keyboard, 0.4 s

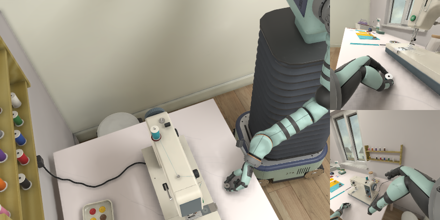R 23 736 1122, 21 65 -73, -91 -13 -38, 81, tips 13 -10 103, 18 89 104, 3 90 105. L 89 1289 586, -80 59 -12, -15 0 99, 6, tips 14 -26 103, 13 -53 104, 5 -37 57. Camera 1298, -9 80 59, 99 11 0

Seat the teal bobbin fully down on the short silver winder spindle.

L> a1 r17 x6 middle 0 -1 -3
